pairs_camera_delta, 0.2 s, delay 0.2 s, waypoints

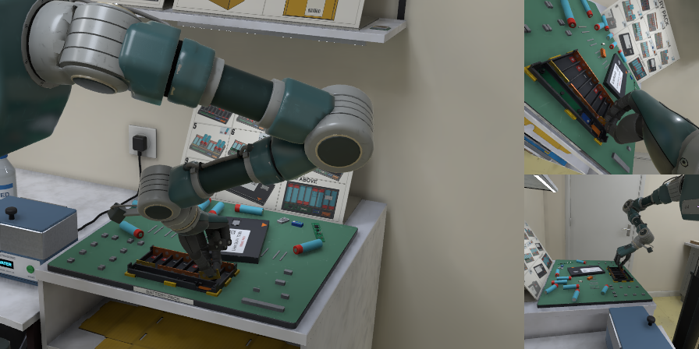R -94 172 1352, 29 91 29, 26 -37 89, 0, tips 15 43 123, 23 54 124, 6 54 124, -10 43 56, -22 42 51. Base. Camera 677, 4 -94 -34

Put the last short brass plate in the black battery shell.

position x=+2 y=+6 z=+0 rotation rx=+3.3 ry=-2.1 rz=+10.7 thumb thumb_x=+0 thumb_y=+11 thumb_z=-5 index index_x=+0 index_y=-5 index_z=-2 middle middle_x=-1 middle_y=-6 middle_z=-3 ring ring_x=+0 ring_y=+0 ring_z=+0 little little_x=+1 little_y=+0 little_z=+0 | base forward=+0 left=+0 turn_left=+0.0
